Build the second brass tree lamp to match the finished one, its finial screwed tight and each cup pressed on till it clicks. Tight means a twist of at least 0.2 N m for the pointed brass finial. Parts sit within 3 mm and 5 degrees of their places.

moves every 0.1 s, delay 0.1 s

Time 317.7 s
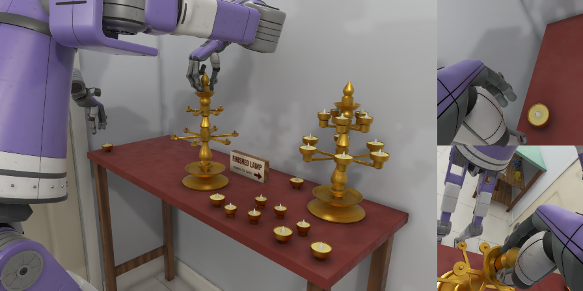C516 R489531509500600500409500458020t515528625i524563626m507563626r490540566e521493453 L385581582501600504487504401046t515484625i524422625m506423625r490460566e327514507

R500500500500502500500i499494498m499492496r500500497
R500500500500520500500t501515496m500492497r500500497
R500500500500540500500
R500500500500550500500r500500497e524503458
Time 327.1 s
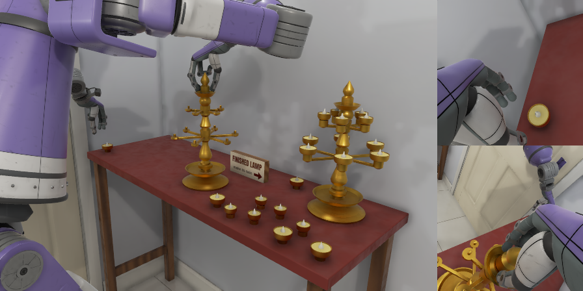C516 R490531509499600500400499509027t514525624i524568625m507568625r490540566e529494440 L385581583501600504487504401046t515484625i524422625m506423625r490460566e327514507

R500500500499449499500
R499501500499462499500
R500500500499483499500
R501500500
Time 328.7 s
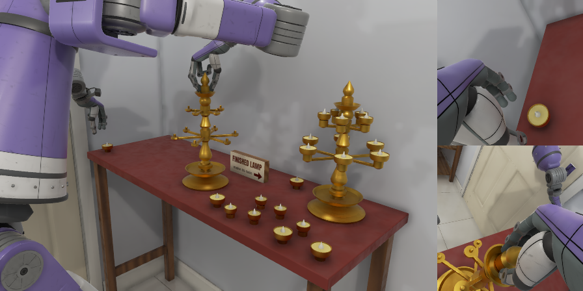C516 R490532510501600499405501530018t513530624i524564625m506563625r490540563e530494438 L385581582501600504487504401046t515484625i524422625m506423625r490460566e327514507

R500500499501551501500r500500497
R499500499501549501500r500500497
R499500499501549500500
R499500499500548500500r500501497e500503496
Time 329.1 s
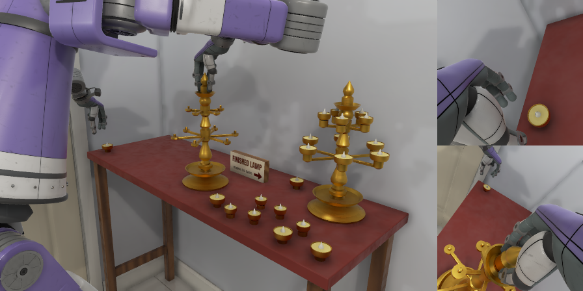C516 R490532509500600500450500587018t513530624i524564625m506563625r490540559e535492424 L385581583501600504487504401046t515484625i524422625m506423625r490460566e327514507

R499500500500550500500
R499500500501551500500
R498500500501552500500t504511497r500501499
R498500501500553500500e486498541
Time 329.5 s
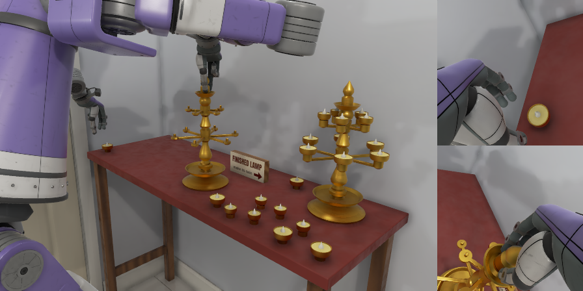C516 R490532509500600500521500598018t514530624i524564625m506562625r490541557e534493426 L385581582501600504487504401046t515484625i524422625m506423625r490460566e327514507

R499500501500546499500
R499500501501525499500
hold
hold
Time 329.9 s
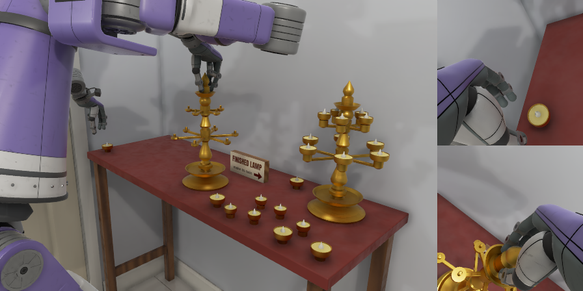C516 R490532509500600501567500575018t513530624i524563625m506562625r490542556e529494439 L385581582501600504487504401046t515484625i524422625m506423625r490460566e327514507

hold
Rt503507498i499496499m500498499r500501500
Rt501501500i500499500m500499500r500501500
Rt500499500i500501500m500501500r500499500
Rt500499500i500502500m500502500r500499500
Rt500498500i500503500m500503500
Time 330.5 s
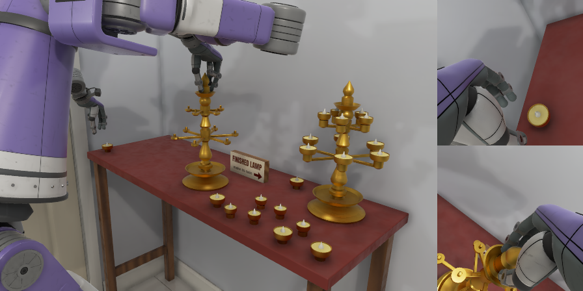C516 R490532509500600501566499575021t513528624i524564625m506563625r490542556e529494440 L385581582501600504487504401046t515484625i524422625m506423625r490460566e327514507

hold
Rt501499500
hold
R500500500500492500500
R500500500499472500500
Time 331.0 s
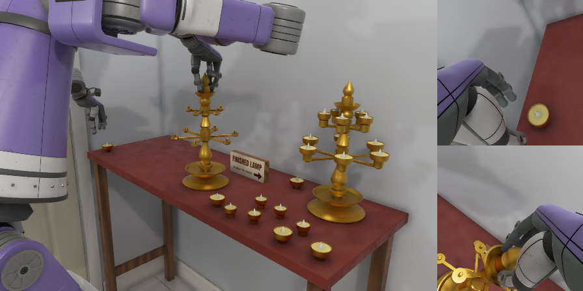C516 R489532509500600501565499576025t514526624i524567625m506565625r490542556e529494440 L385581583501600504487504401046t515484625i524422625m506423625r490460566e327514507

R501500499499455500500m500501500r500500502e516494463
R501500499500448500500r500499504
R500499500501449501500m500501500r500499504
R500499501501451501500t501500500m500501500r500499505
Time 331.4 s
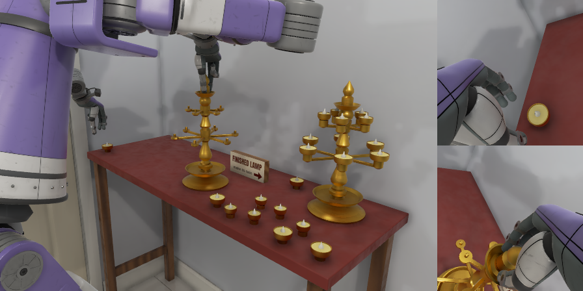C516 R490532509501600499507501600025t514526624i524567625m506566625r490541559e534492428 L385581582501600504487504401046t515484625i524422625m506423625r490460566e327514507

R501500500500451501500i500501500m501501500r500499505
R501500500500452501500
R501499501500452501500r500500503
R500499501500451501500
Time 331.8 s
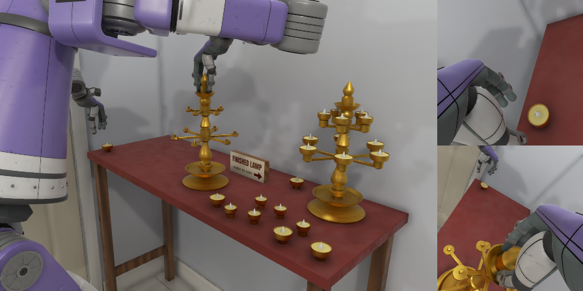C516 R490532509500600499439501580026t515526624i524568625m506567625r490540564e535492424 L385581582501600504487504401046t515484625i524422625m506423625r490460566e327514507

R500500501500448501500e489503533
R500500501500447501500r500500501
R499500500500447500500
R499500500500446500500
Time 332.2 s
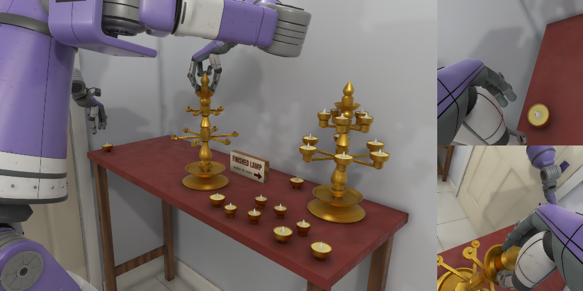C516 R490532509499600500401499516026t515526624i524568625m507567625r490540566e531494436 L385581582501600504487504401046t515484625i524422625m506423625r490460566e327514507

R500500500500449499500e475492542
R500500500500467499500
hold
R501501499499498499500
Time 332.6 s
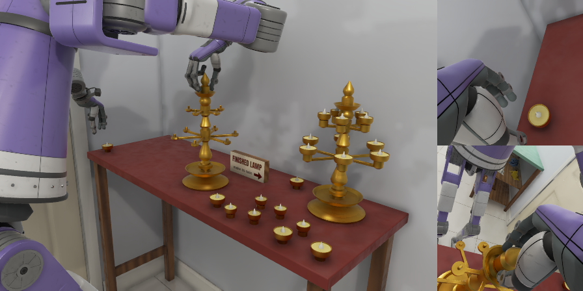C516 R489532510499600500409499458026t515526624i524568625m507567625r490540566e522493452 L385581583501600504487504401046t515484625i524422625m506423625r490460566e327514507

hold
hold
Rt500501500i500498500m500499500
Rt500504500i500495500m500496500
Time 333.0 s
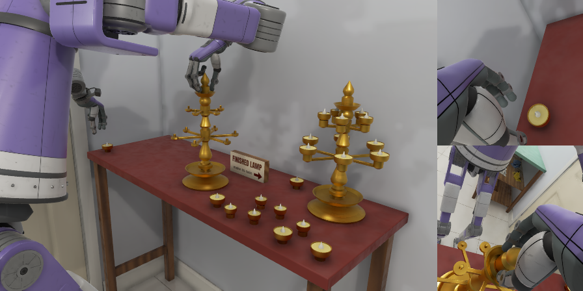C516 R489532509499600499409499458026t515526624i524568625m507567625r490540566e521492453 L385581583501600504487504401046t515484625i524422625m506423625r490460566e327514507

hold
Rt500504500i500495500m500496500
R500500500500502500500t501500500i500499500m499500500
R500500500500520500500t501505499i499498499m500498499r500500499
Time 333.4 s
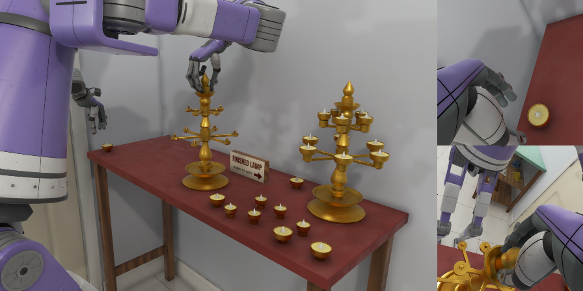C516 R489532509500600499409499458021t515528624i524563626m507564625r490540566e521492453 L385581582501600504487504401046t515484625i524422625m506423625r490460566e327514507

R500500500500540499500t501510497i499496498m500496498r500500497
R501500500501550500500t501512497i499495498m500495498e524503458
R501500499501552500500t502512497i499494499r500500497
R500500499500552501500t503511497r500500497
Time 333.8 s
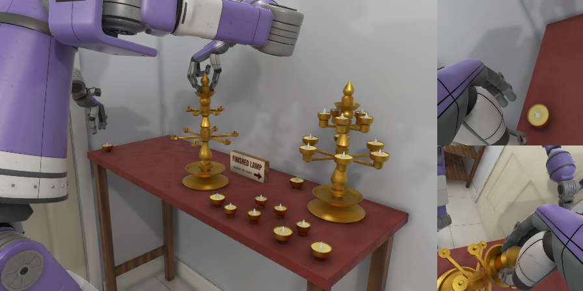C516 R490532509501600500401501515019t514530624i524564625m506563624r490540563e528494442 L385581583501600504487504401046t515484625i524422625m506423625r490460566e327514507

R500500500500552501500i499493498
R500500499501552500500r500500497e512491466
R500499499501549500500r500501497
R499499499501548501500e504498486
